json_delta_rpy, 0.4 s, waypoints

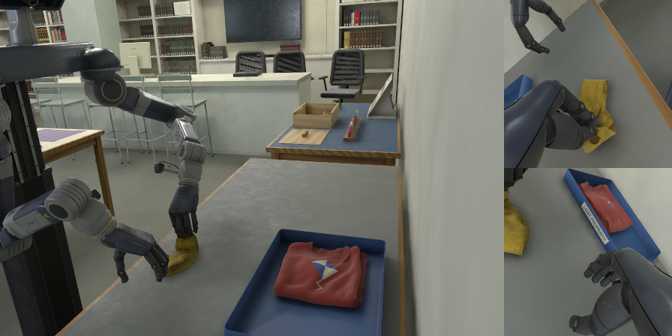R 406 -171 97, 0 0 -100, 85 53 0, 59, tips 15 10 125, 21 84 126, 4 84 125, -12 84 122, -28 87 109. L 366 85 61, 1 -1 -100, -13 99 -1, 0, tips 13 -43 124, 22 -50 126, 4 -54 126, -13 -47 122, -28 -49 109. Base. Camera 912 -809 599, -32 89 -32, 95 32 -5

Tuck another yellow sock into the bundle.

{"right": {"position": {"x": 0.6, "y": -11.3, "z": -0.5}, "rotation": {"roll": 0.0, "pitch": 0.1, "yaw": -2.3}, "grip": 0.61, "thumb": {"thumb_x": 0.1, "thumb_y": 0.1, "thumb_z": 0.0}, "index": {"index_x": -0.1, "index_y": -0.1, "index_z": 0.0}, "middle": {"middle_x": 0.0, "middle_y": 0.2, "middle_z": 0.0}, "ring": {"ring_x": 0.0, "ring_y": 0.2, "ring_z": 0.0}, "little": {"little_x": 0.1, "little_y": 0.2, "little_z": 0.0}}, "left": {"position": {"x": 1.3, "y": -8.1, "z": 3.0}, "rotation": {"roll": 4.3, "pitch": 0.7, "yaw": -1.6}, "thumb": {"thumb_x": 6.5, "thumb_y": -32.5, "thumb_z": -17.4}, "index": {"index_x": -3.3, "index_y": 20.4, "index_z": -9.6}, "middle": {"middle_x": 0.7, "middle_y": 10.5, "middle_z": -5.4}, "ring": {"ring_x": 0.0, "ring_y": 0.1, "ring_z": 0.0}, "little": {"little_x": 0.1, "little_y": 0.0, "little_z": 0.0}}, "base": {"forward": 0.1, "left": 0.0, "turn_left": 0.0}}
